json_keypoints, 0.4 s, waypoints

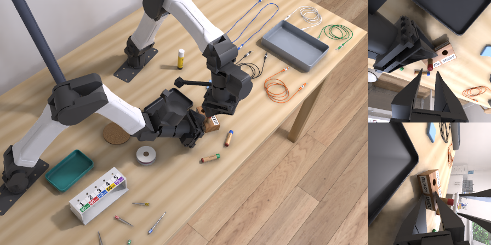R 390 189 24, 52 72 -47, 28 38 88, 26. L 417 191 89, 17 4 -98, -12 99 2, 32. Camera 718 -614 1159, -26 54 -80, 85 52 7
{"right": {"points": [328.1, 103.4, 80.6, 383.7, 180.6, 4.1, 396.4, 197.9, 44.4]}, "left": {"points": [396.4, 186.9, 206.6, 414.0, 217.2, 88.9, 420.2, 165.3, 88.1]}}

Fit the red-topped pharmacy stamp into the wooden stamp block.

{"right": {"points": [326.6, 101.0, 75.5, 384.3, 182.0, 5.0, 395.4, 196.5, 43.7]}, "left": {"points": [396.9, 186.6, 189.7, 412.7, 217.5, 71.9, 419.0, 165.5, 70.7]}}
